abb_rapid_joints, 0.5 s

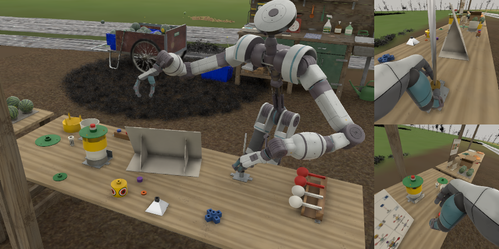R joints 58 57 -23 111 40 -90 79, 746 -421 341, 26 27 -93, 70 -71 -1, 50, tips 21 23 153, 30 93 154, 6 93 154. L joints 24 52 -19 111 75 -53 10, 571 241 57, -19 -46 -87, -93 36 1, 18, tips 24 -31 133, 25 -85 136, 9 -55 88. Torso joints 508. Base. Camera 1810 1162 1085, -60 -67 -45, -75 66 1
T_ROB_R: MoveAbsJ [58.2,56.9,-22.6,111.1,39.6,-89.5,79.2], vmax, fine, tool0;
T_ROB_R: g_MoveTo 50.1;
T_ROB_R: Set_thumb [21.1,22.8,152.8];
T_ROB_R: Set_index [29.7,93.2,154.4];
T_ROB_R: Set_middle [6.0,93.4,154.0];
T_ROB_L: MoveAbsJ [24.1,52.5,-19.0,110.9,74.6,-53.2,9.8], vmax, fine, tool0;
T_ROB_L: g_MoveTo 18.2;
T_ROB_L: Set_thumb [24.3,-31.4,133.4];
T_ROB_L: Set_index [25.2,-85.2,135.8];
T_ROB_L: Set_middle [8.9,-54.6,87.8];
Set_torso [507.8];
Set_base [0.0,0.0,0.0];

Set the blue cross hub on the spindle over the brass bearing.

T_ROB_R: g_MoveTo 50.3;
T_ROB_R: Set_thumb [21.0,22.7,152.8];
T_ROB_R: Set_index [29.7,93.5,154.4];
T_ROB_R: Set_middle [6.0,93.8,154.3];
T_ROB_L: MoveAbsJ [25.4,54.5,-16.9,108.2,79.6,-54.6,6.6], vmax, fine, tool0;
T_ROB_L: g_MoveTo 17.5;
T_ROB_L: Set_thumb [24.4,-31.7,133.5];
T_ROB_L: Set_index [24.8,-85.2,135.7];
T_ROB_L: Set_middle [8.9,-54.2,92.0];
Set_base [0.1,0.0,0.0];
